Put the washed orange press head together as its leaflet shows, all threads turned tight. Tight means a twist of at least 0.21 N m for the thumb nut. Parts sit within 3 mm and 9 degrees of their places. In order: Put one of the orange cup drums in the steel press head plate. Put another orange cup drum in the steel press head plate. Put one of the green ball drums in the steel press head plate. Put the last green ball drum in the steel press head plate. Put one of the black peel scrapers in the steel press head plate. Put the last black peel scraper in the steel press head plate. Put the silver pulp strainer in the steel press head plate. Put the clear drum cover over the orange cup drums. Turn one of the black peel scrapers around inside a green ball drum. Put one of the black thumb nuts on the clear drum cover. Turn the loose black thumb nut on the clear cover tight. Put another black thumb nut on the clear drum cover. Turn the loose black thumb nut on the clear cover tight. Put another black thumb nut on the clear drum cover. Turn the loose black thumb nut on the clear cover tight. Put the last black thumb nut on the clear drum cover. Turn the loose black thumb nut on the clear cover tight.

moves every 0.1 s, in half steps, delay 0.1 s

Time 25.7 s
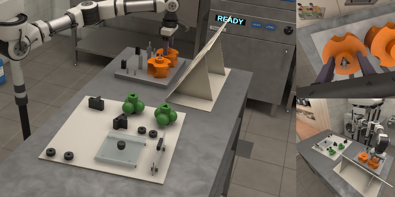C531 R536697685501600500462500408052e447651676

R501488502
R501464502
R498432494
R493410481500502500500
R483408459500502500506
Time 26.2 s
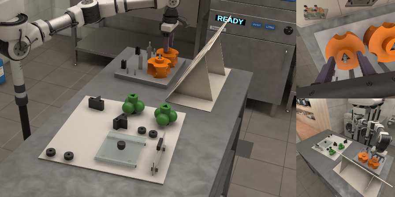C531 R536690685501600499462500408052e447648675

R472428434500504500500
R463458414500506500510
R459486402500506500500
R457506397498506501514
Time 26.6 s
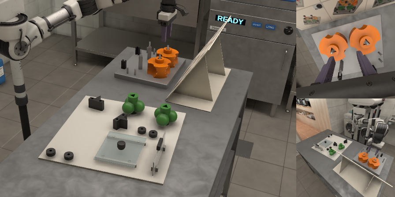C531 R531675673501600500459500409053e443640677

R456518395499506503500
R456524395499506503505
R456526395498508501500
R456524395498508501505
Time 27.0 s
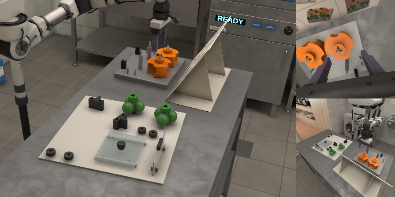C531 R522678651501600500455501411072e439640681

R456524395498506501500e509514497
R458524394498506501504
R457524397500506500500
R457524397500506500505
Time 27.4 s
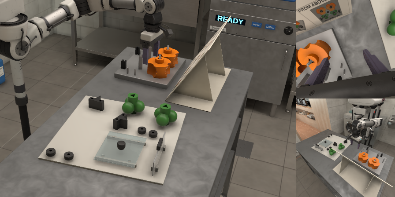C531 R514683630501600500451500413081e439642681

R457524397499506503500
R458524396499508503505
R458522396500508500500
R457522398500506500504
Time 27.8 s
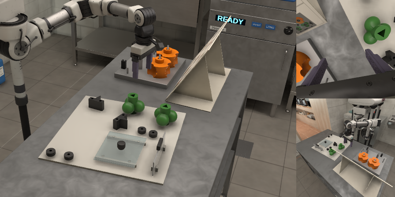C531 R505687609500600500447500415091e445642676

R458522400498506501500
R465520413498506501500
R472514434
R483508459500502500500
